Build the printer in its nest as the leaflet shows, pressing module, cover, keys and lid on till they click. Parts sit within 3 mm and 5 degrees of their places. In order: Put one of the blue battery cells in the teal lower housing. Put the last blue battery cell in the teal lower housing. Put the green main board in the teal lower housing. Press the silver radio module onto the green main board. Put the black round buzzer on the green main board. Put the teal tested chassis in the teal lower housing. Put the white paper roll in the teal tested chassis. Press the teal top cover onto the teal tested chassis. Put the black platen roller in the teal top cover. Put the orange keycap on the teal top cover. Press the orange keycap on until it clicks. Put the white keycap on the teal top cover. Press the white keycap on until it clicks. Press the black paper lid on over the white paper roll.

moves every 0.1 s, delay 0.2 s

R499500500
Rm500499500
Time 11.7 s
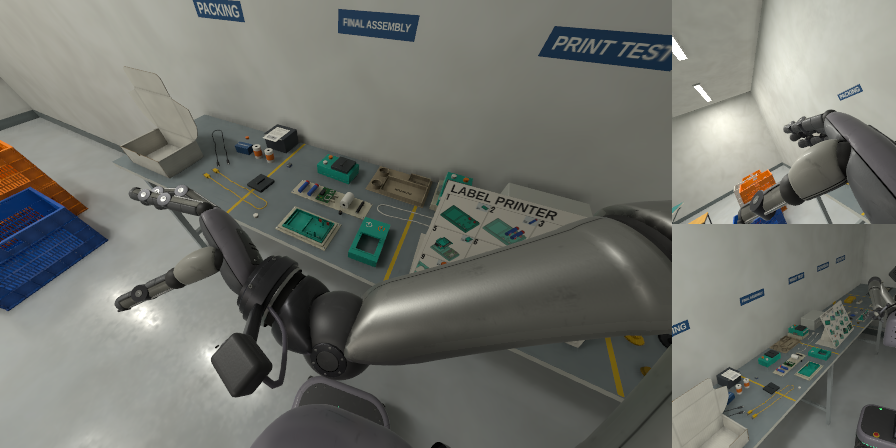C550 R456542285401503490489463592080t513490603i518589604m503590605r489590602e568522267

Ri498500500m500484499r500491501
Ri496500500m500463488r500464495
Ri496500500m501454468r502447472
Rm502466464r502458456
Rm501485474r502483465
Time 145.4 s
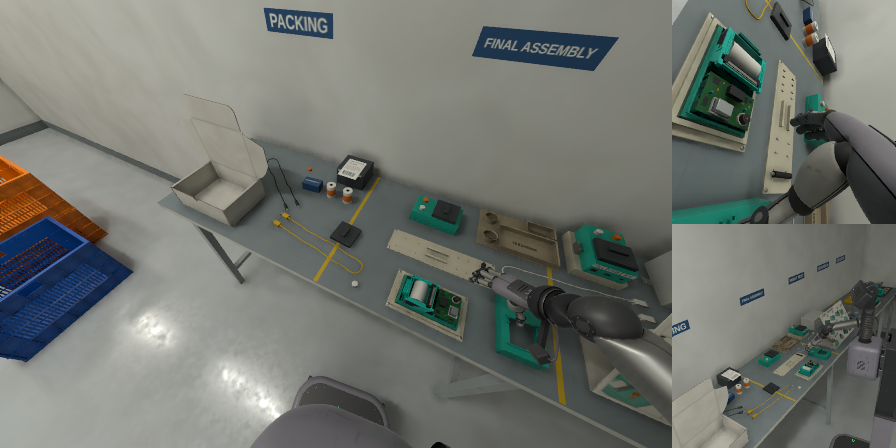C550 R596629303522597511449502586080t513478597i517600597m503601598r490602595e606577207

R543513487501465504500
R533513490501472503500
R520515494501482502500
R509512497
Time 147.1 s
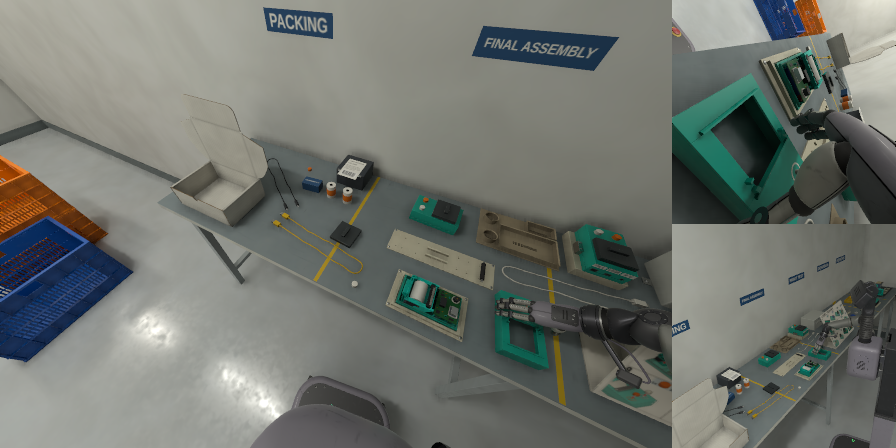C550 R617646296506598520409497541080t513478596i517600597m503601598r490602595e609575219

R499503500
hold
hold
R499499500
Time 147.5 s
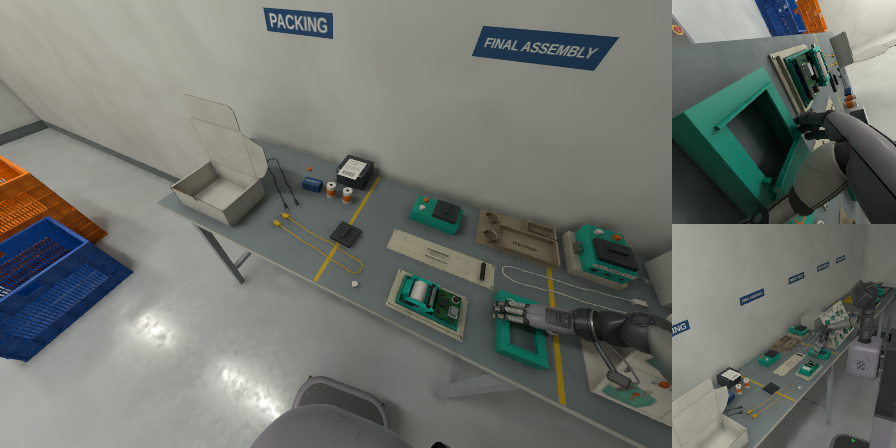C550 R617649296506598520409497541080t513478596i517600597m503601598r490602595e609575220

Rt500502502i500496503m500496503r500496503
Rt500504503i500495503r500495503
Rt500504503i500494504m500495503r500495503
Rt500503502i500494503m500495503r500495503
Rt500502501m500495503r500495503
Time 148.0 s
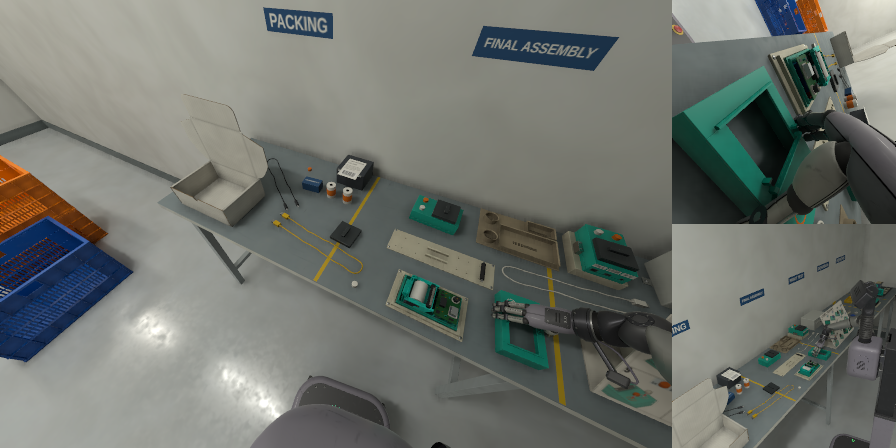C550 R617649296506598520409497541080t513481598i517596600m503598601r490598598e609575220

Rt500501500i501500500m500495503r500495503
Rt500497498i500501499m500495502r500495502
Rm500495501r500495501
Rm500495501r500495501
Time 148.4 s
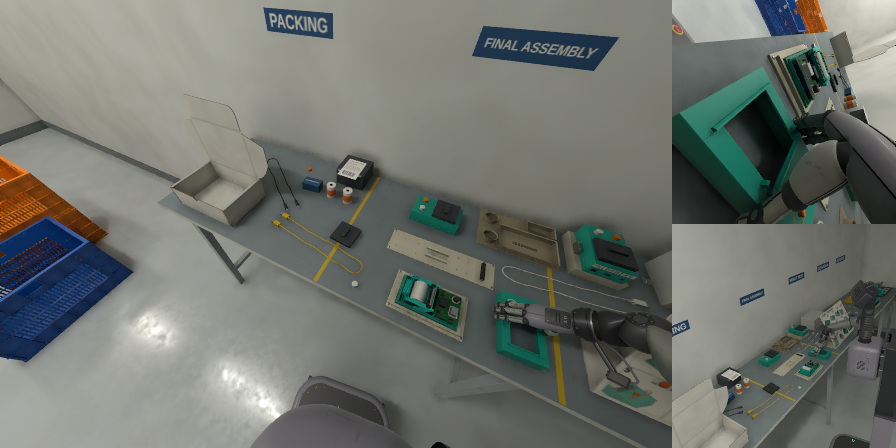C550 R617649296506598520409497541080t513482599i518594602m503592604r490592601e609575220

Ri500501499m500494500r500494500
Ri500502499m500494500r500495500
Rm500499500r500498500
Rt500507503i500498501r500502500
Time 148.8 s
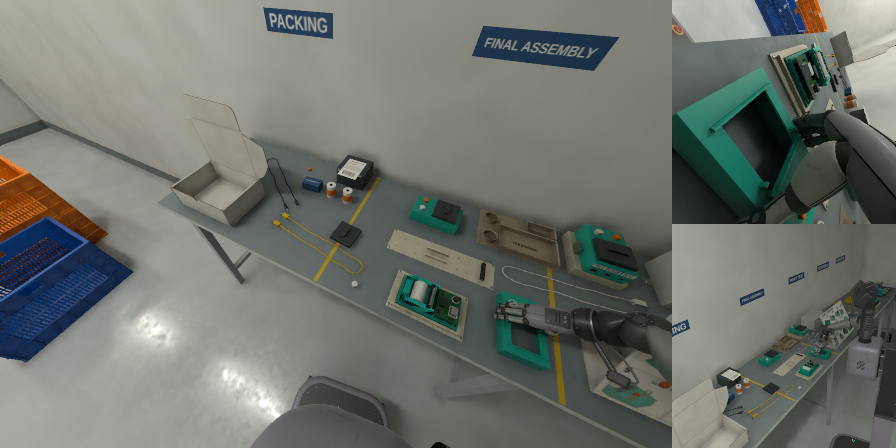C550 R617649296506598520409497541080t513479598i517595600m503585605r490585602e609575220

Rt500514506i500493503m500497501
R499497500t500518506i500491503m500494501r500499500
R499485500500502501500t500513504m500492501r500495501
R497472501500504501500m500489500r500493502
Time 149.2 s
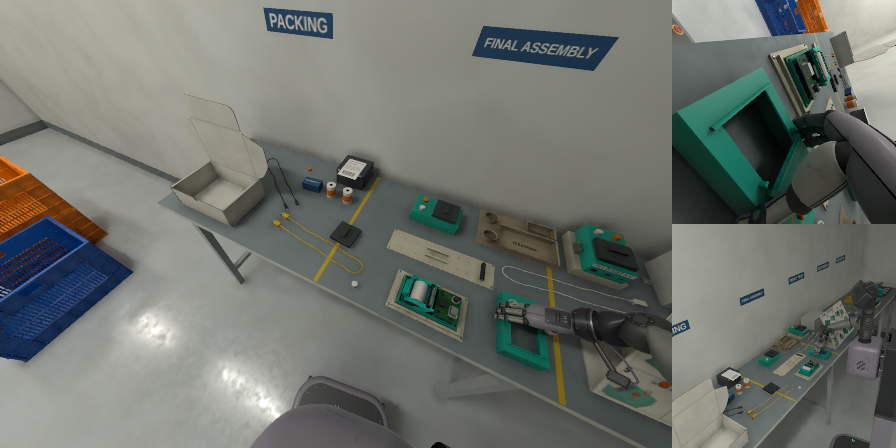C550 R617649296506598520409497541080t513484600i517592602m503587605r490587602e609575220

R492457502500508500500t497508502r500492502
R484452504500513500500t495507501
R474462507500523500500t494507501i500495502m501489501r501494501
R466478510500532500500e493504473
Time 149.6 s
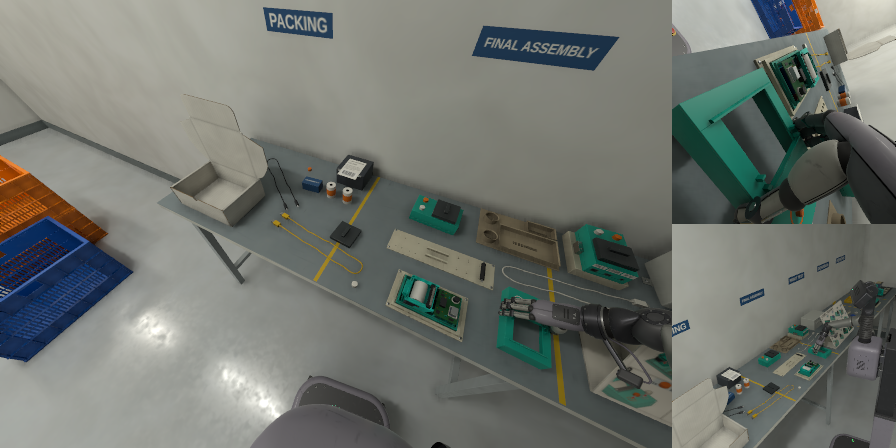C550 R616639297507598520412497547080t515487602i517590602m503587605r489587602e608575213

R459491512500538500500e494502479
R455496513500539500500
R455498513500538501500
R456498514501536501500
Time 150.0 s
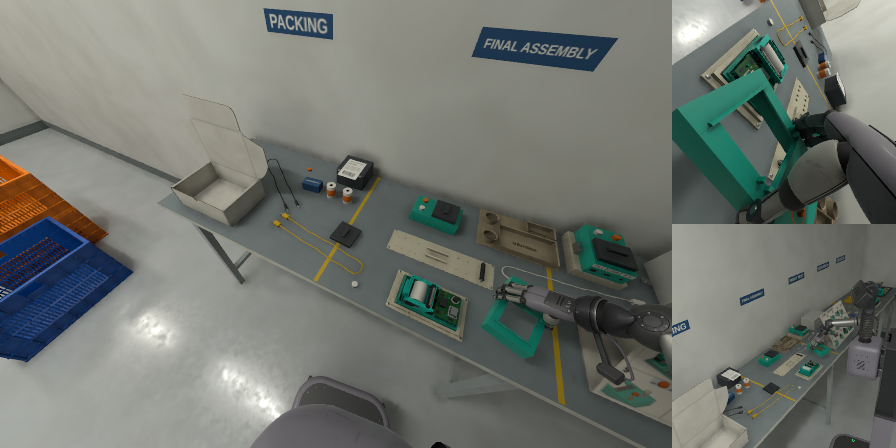C550 R604632300514598515436498577080t513487602i518590602m503587605r490587602e605577205

R458498514501535501500t495506501r501493501
R458498514501535500500
R457498514500537500500
R456498515501538500500
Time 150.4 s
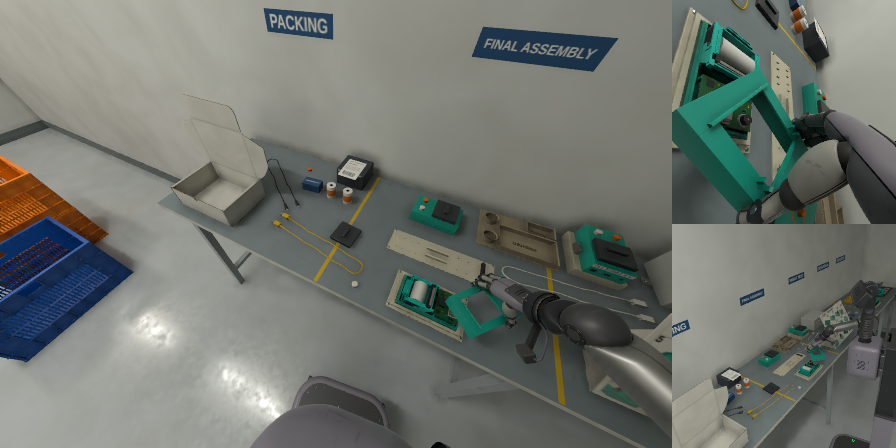C550 R589631305519598507474498597080t513487601i518590602m503587605r490587602e607576210

R456498516502539500500
R458498515502538500500
R465501512501531500500
R476507507501521500500
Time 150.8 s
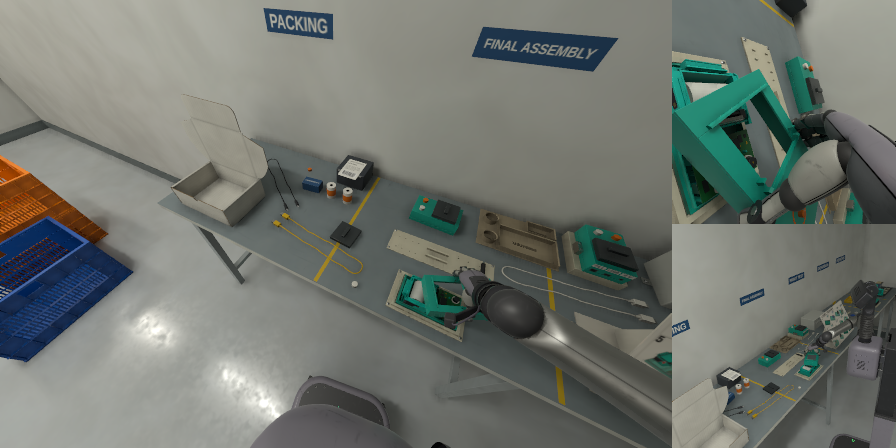C550 R574631309521598498520498598080t512487601i518590603m503587605r490587602e609572236

R487510503500511500500t497506501r500492502
hold
hold
hold
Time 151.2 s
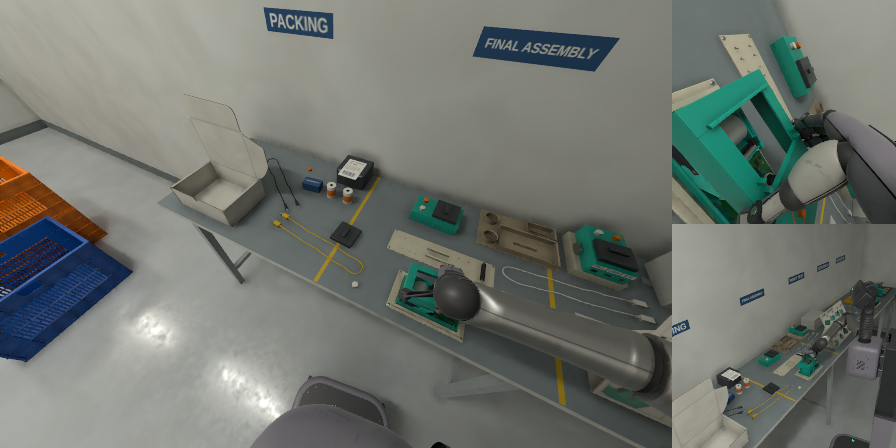C550 R566633312520598494543497590080t512487601i518590603m503587605r490587602e607572249

R498499500500500500500t498506501r501494501
hold
hold
R500500500502501502500e502505495
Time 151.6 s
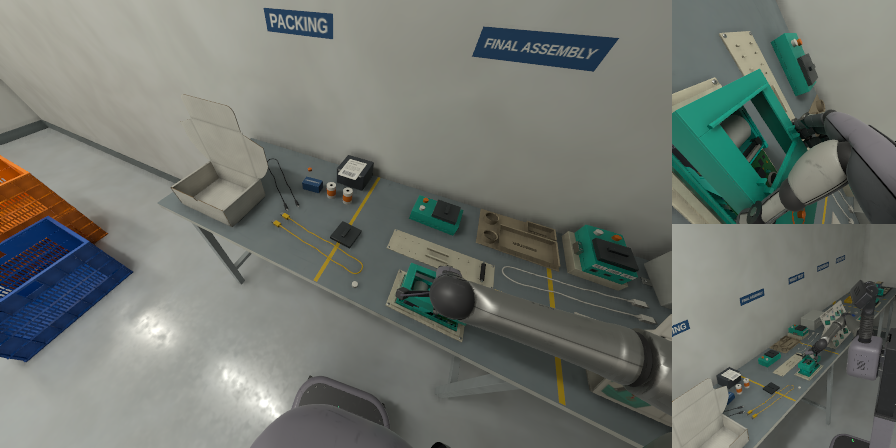C550 R566634312519598494544497590080t513486601i518590603m503586606r490586603e607572250

R501501500503501503500
R501502500502501503500
R500504500
R499510500
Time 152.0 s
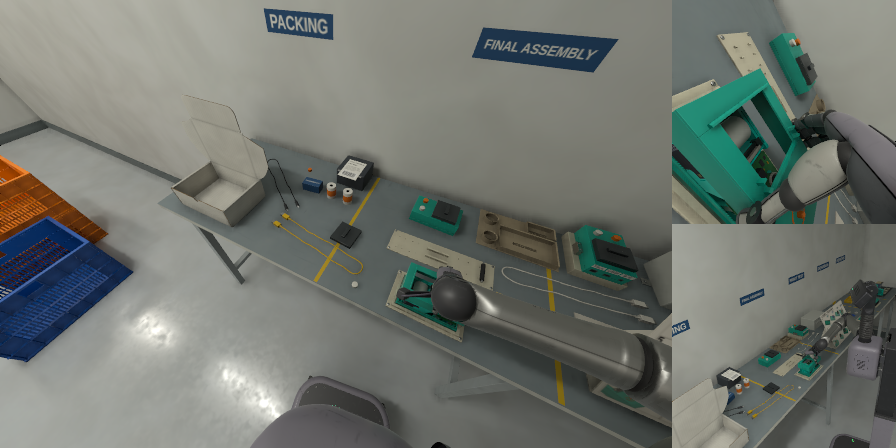C550 R566635312517598496545496589080t513486601i518589603m503586606r490586603e607573248

R499517500
R499520500
R499519500
R499515500
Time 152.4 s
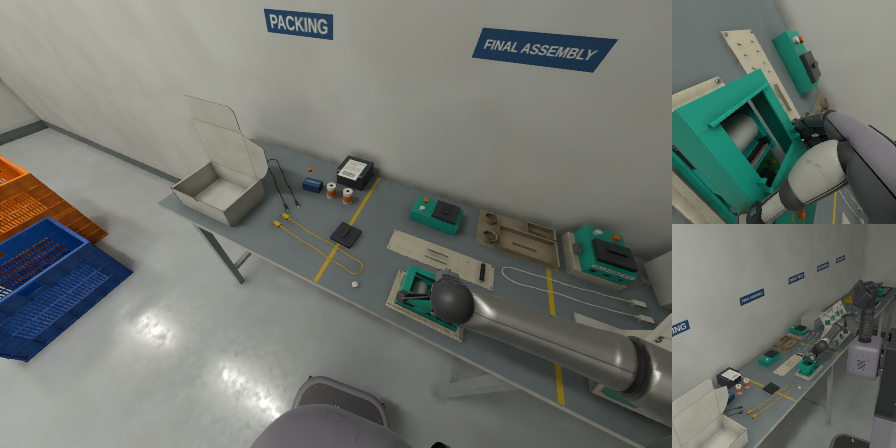C550 R566640312516599496545496589080t513486601i518589603m503586606r490586603e607575249

R499512500
R499511500
R499511500
R499511500
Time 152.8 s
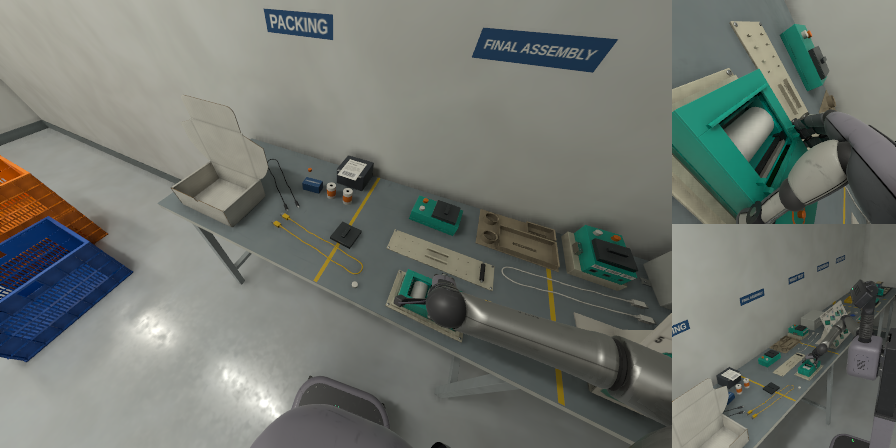C550 R566645312516599496545496589080t513486601i518589603m503586606r490586603e607577250

R499513499
R499513499
R500510499t502512503i500496501m501493500r500498500
R500504499
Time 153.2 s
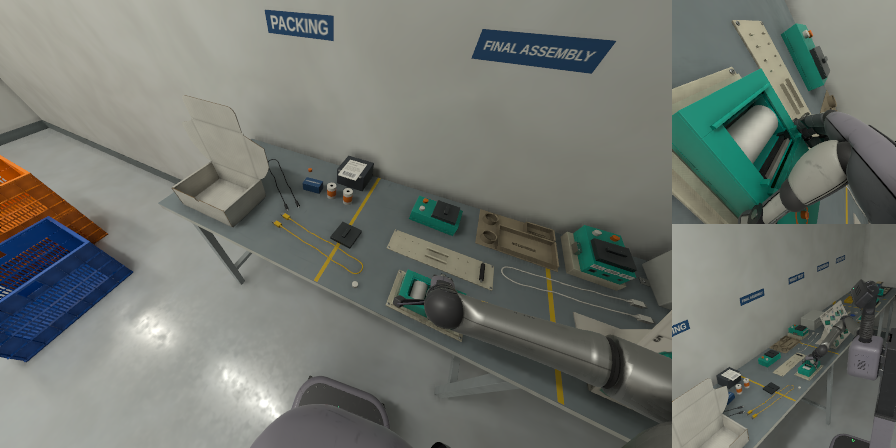C550 R567646313517599497545495589080t511486601i517590602m502587605r490587602e607578251

R500497500
R500496500
hold
Rt498510503r500496501
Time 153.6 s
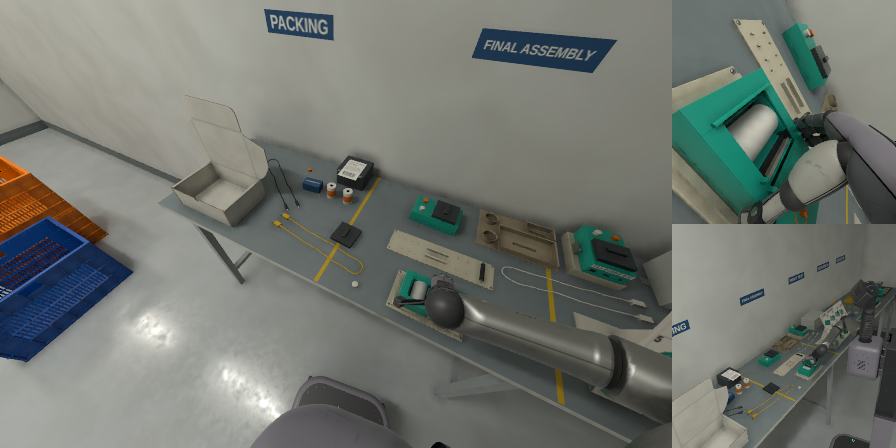C550 R566645312516599496545497589080t513488602i517591602m503588605r490588602e606577250

hold
hold
hold
Rt499508502i500497501m500495501r500498501
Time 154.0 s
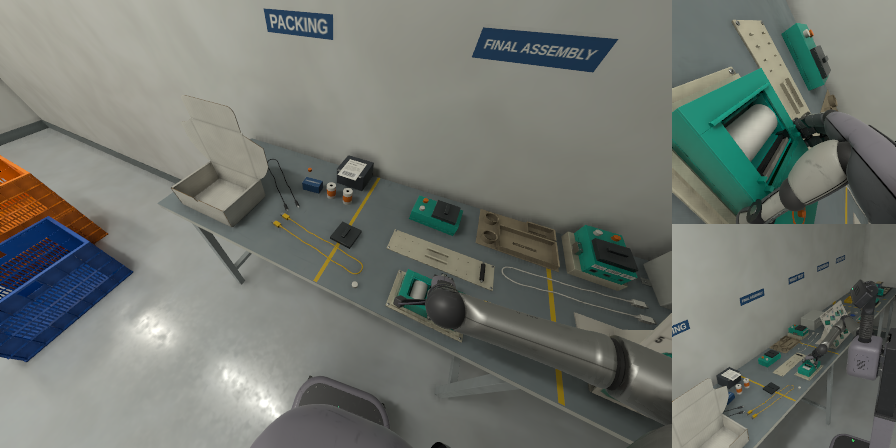C550 R566645312516599496545497589080t513487602i517590602m503588605r490588602e607577250

Rt500502500i500499500m500499500r500499500
Rt500498499i500501500m500501500r500501500
Rt500496498i500502499m500502500r500502500
Rt499496498i500503498m500503499r500503500
R499499500t500498499
Ri500502499m500507496r500507496
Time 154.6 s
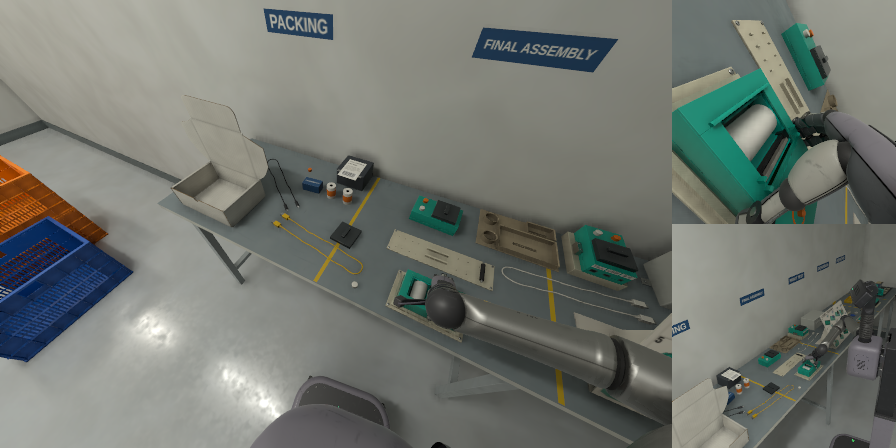C550 R566645312516599496545497589080t513485601i517592601m503590605r490590602e606577250

Ri500501500m500505497r500506496
R499497500i500500501r500504497
R499487500i500500501
R499475500i500501500
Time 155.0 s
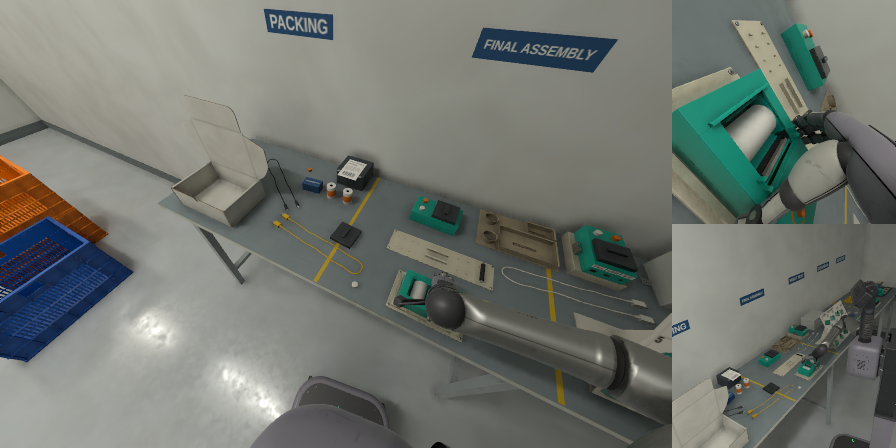C550 R566645312516599496545496589080t513483600i517595600m503596601r490597598e606577250

R499465500m501500500e503491492
R499462499
R499468499
R499477499
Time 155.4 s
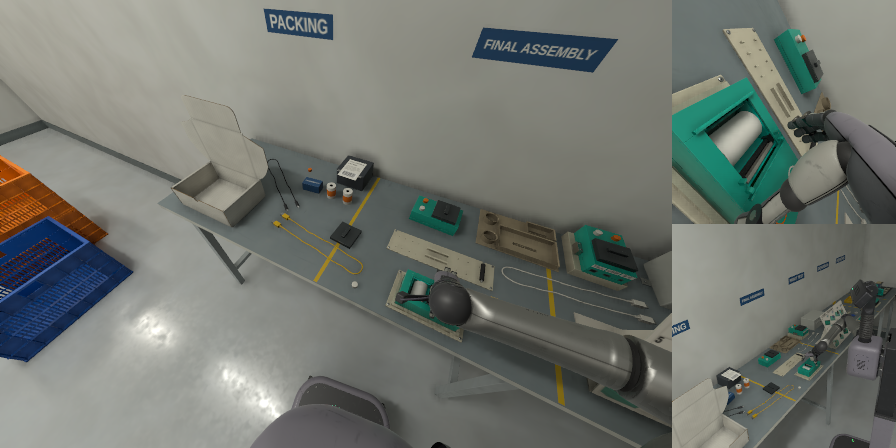C550 R566636312516599496545496589080t513483600i517596600m503597601r490597598e607573248

R499488500
hold
hold
hold
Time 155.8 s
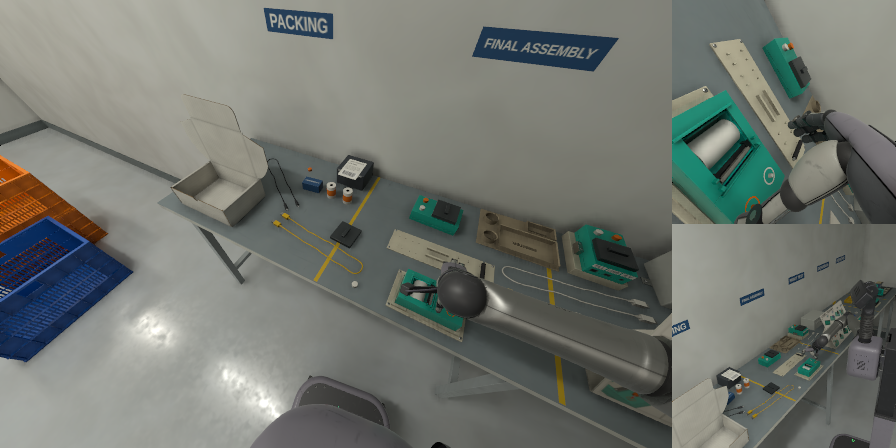C550 R566628312516599496545496589080t513483600i517596600m504597601r490597598e608571246

hold
hold
R499500501
hold
hold
R499500500
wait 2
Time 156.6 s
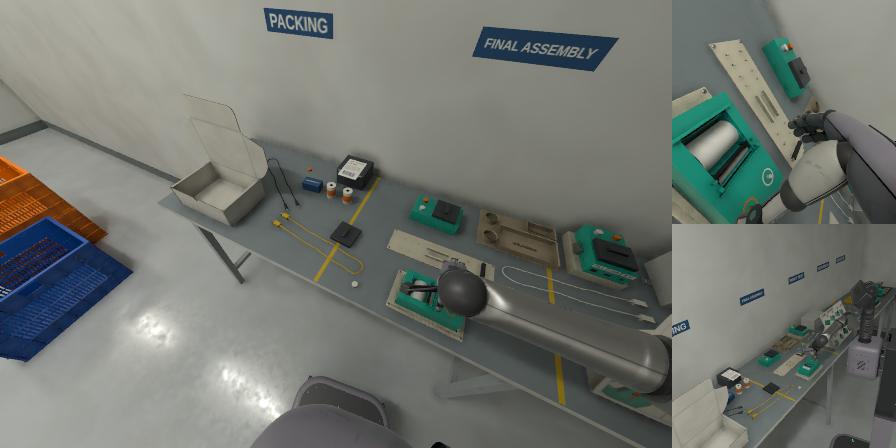C550 R566628312516599496545496589080t513483600i517596600m504597601r490597598e608571247

hold
Ri499499501m500491501r500497501
Rt500503502i498496502m500465496r500476503
Rt500505503i496494503m501448479r501446488
Rt500506503i497494503m501455467r501445466
Ri498496502m504477468r501466457
Rm502493485r501489471
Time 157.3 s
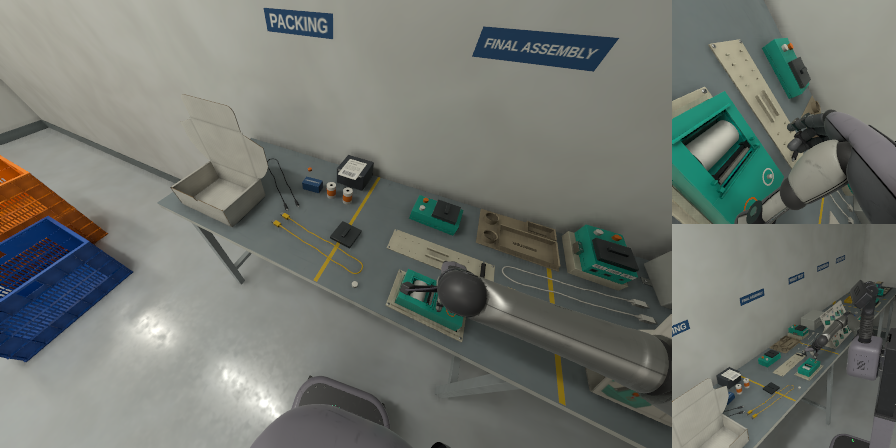C550 R566628312516599496545496589072t513486602i514592603m502550589r490554594e608571247

Rm500498492
Rm500499496r501500496
R500496500t499511501i499495501
R501485501t499517501i499489501
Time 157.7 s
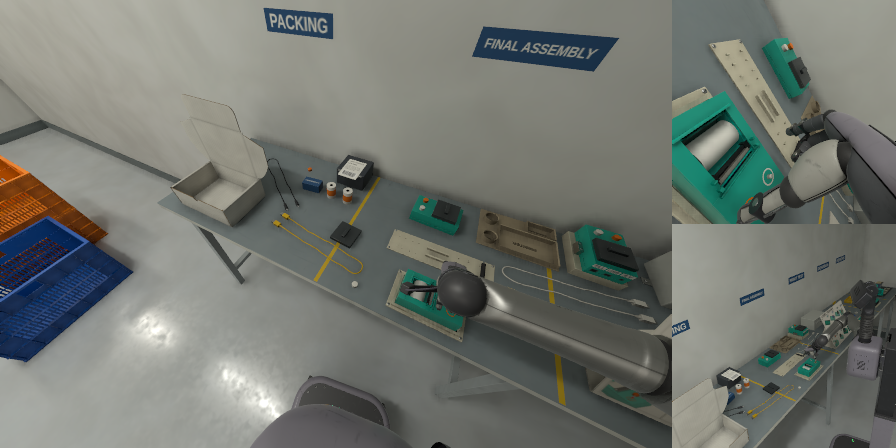C550 R566628312516599496545496589061t513489603i513589604m505537564r491533557e608571247

R505478503500497499500t500515501i500489501
R513483507501486497500t500512500i500487500
R522495511501475495500t500514500i500488500
R530505514501468494500t500513500i500488500
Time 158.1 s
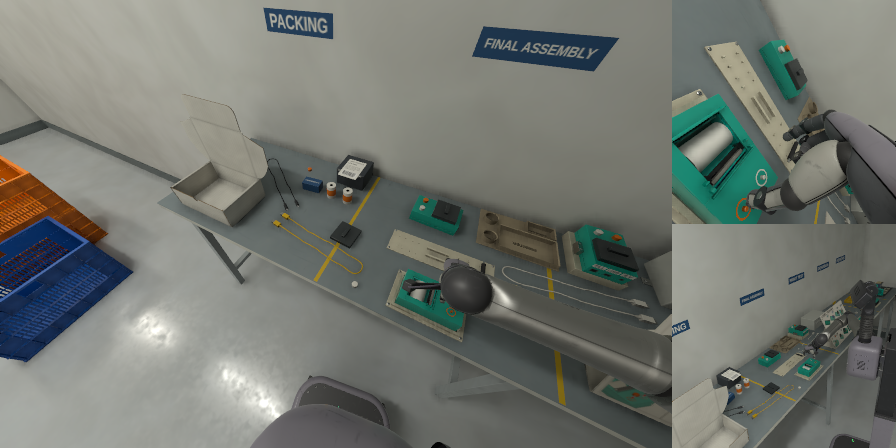C550 R568623313517598496543496590039t513505605i513577605m505536563r492534556e608569243

R534510516502466493500t500510500i500488500
R535512517502465493500t501504499i501493499
R535513517502464493500t500498500i500499500
R535513517501464493500t500503499i500495499
